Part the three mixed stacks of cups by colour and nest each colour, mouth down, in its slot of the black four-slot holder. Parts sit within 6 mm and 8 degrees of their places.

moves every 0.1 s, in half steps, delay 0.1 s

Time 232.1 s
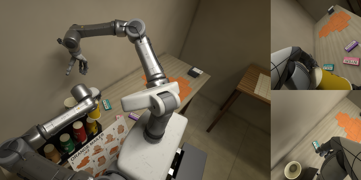C543 R426661452471590467548543576103t509490633i525612635m506612636r489613632e513585452 L460696420485598512457505410049t513483634i526418636m507417635r489455562e409661317

L482586513t498493499
L484568509t498493499
L491546504t498493499
L496522502t498493499
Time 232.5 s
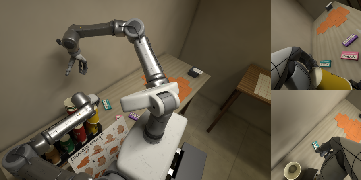C543 R425661452471590467548543576103t509490633i525612635m506612636r489613632e513585452 L456711423486598512457505410049t513483634i526418636m507417635r489455562e412671316

L497508499t498493499
Lt498493499
Lt498493499
Lt498493499
Lt498493499
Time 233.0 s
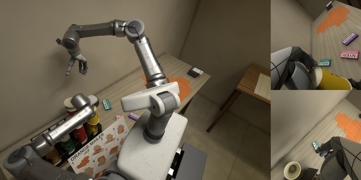C543 R425661451471590467548543576103t509490633i525612635m506612636r489613632e513585452 L456712423486598513458506410049t513482634i526418636m507417635r489455562e412671316

Lt498493499
Lt497493499
L500496496t497493499
Lt497493499m501503499
Lt497493499
Lt497493499
Lt497493499
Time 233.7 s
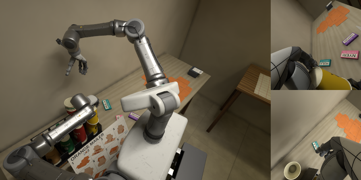C543 R425661451471590467548543576103t509490633i525612635m506612636r489613632e513585452 L456712423486598513458506410049t513482634i526418636m507417635r489455562e412671316

L496500502t497493499
L490504507499500498500t497493499
L483512512498500496500t497493499
L478518514500500496500t497493499
